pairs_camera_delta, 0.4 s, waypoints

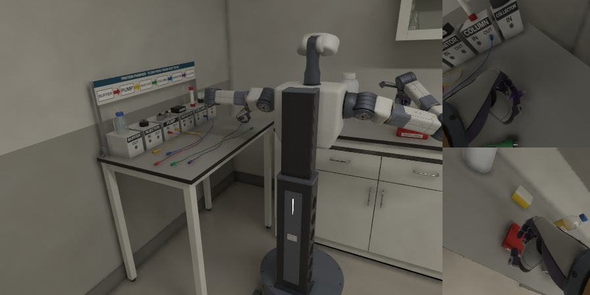R 960 -186 1625, 6 93 37, 52 -34 78, 13, tips 17 27 106, 17 67 108, 6 43 74, -10 40 66, -22 39 60. L 162 -165 2056, 20 81 56, 86 13 -49, 0, tips 17 -36 106, 19 -57 108, 6 -44 68, -10 -40 60, -21 -40 55. Base. Camera 1546, -6 -93 -37

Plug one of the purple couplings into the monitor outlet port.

R: position x=+0 y=+0 z=+0 grip=+1 thumb thumb_x=+0 thumb_y=+0 thumb_z=+0 index index_x=+0 index_y=+0 index_z=+0 middle middle_x=+0 middle_y=+0 middle_z=+0 ring ring_x=+0 ring_y=+0 ring_z=+0 little little_x=+0 little_y=+0 little_z=+0 | L: position x=-57 y=-46 z=-25 rotation rx=-2.6 ry=-18.8 rz=-12.4 thumb thumb_x=+3 thumb_y=-17 thumb_z=-10 index index_x=+4 index_y=+18 index_z=-12 middle middle_x=+0 middle_y=+0 middle_z=-5 ring ring_x=+0 ring_y=-1 ring_z=-4 little little_x=+0 little_y=-1 little_z=-3 | base forward=+0 left=+0 turn_left=+0.0
